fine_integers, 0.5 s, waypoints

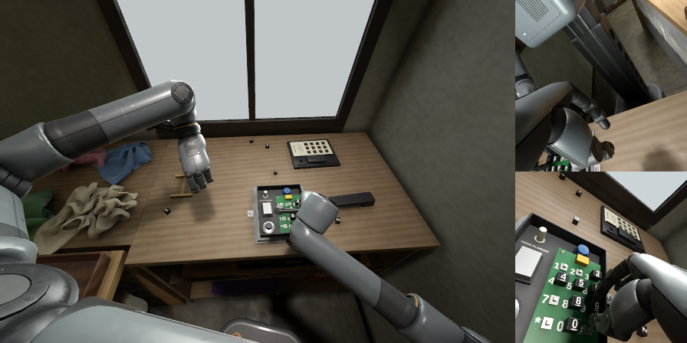R 484 -63 53, -1 0 -100, 100 -8 -1, 6, tips 16 30 124, 25 61 124, 6 44 68, -13 40 61. L 438 251 194, 0 0 -100, 83 56 0, 7, tips 16 -30 123, 25 -63 125, 6 -43 75, -13 -40 66. Base. Head 11 48. Camera 127 16 642, 65 13 -75, 20 -98 0
48408,-6281,5255,-23056,-21224,147,631,1590,2966,12356,2480,6122,12425,560,4371,6825,-1325,4047,6060,43824,25078,19365,14716,27710,12,705,1619,-2969,12347,2495,-6308,12508,560,-4340,7481,-1309,-3999,6640,0,0,0,2000,8435

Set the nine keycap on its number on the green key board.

48374,-6304,6771,-23061,-21218,150,845,1597,2940,12360,2479,6508,12523,560,4372,6970,-1322,4048,6206,43840,25088,19335,14717,27714,12,733,1627,-2965,12347,2525,-6332,12452,560,-4341,7492,-1313,-3999,6650,5,4,0,2000,8435
